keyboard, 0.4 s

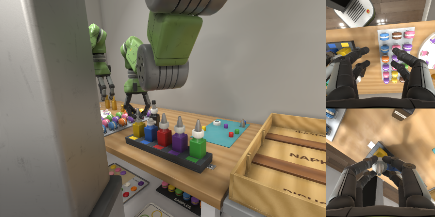R -108 192 657, 0 100 0, 100 0 5, 8, tips 20 -13 144, 18 11 145, -18 10 145, -18 -14 145. L -274 124 743, 0 100 0, -70 0 72, 52, tips 19 34 146, 18 -34 146, -18 -34 146, -18 34 146. Base. Camera 1170, -1 25 97, 100 4 0

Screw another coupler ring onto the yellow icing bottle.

R> s1 e51 x8
